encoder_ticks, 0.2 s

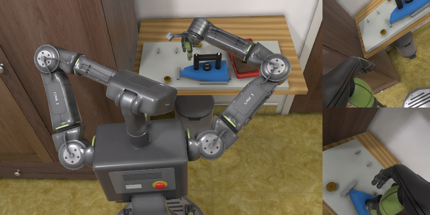R joints 133 49 -108 107 93 -72 50, 489 -194 168, 1 1 -100, 99 13 1, 39, tips 15 20 124, 24 73 126, 7 74 126, -10 40 66, -22 39 59. L joints 131 13 -77 130 108 -95 119, 230 -7 132, -12 0 -99, -99 0 12, 96, tips 15 12 123, 21 -106 124, 4 -106 125, -13 -107 122, -28 -104 102. Torso joints 248. Base. Camera -554 -101 1074, 64 3 -77, -4 -100 -7
3566,2610,820,3260,3104,1223,2619,39,15,20,124,24,73,126,7,74,126,-10,40,66,-22,39,59,3537,2197,1176,3532,3280,967,3407,96,15,12,123,21,-106,124,4,-106,125,-13,-107,122,-28,-104,102,248,0,0,2048

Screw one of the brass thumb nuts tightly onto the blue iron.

3544,2567,812,3296,3091,1278,2648,39,15,20,125,24,74,126,7,74,125,-10,40,65,-22,40,59,3537,2197,1176,3531,3281,967,3406,96,15,12,123,21,-106,124,4,-106,125,-13,-107,122,-28,-104,102,248,0,0,2048
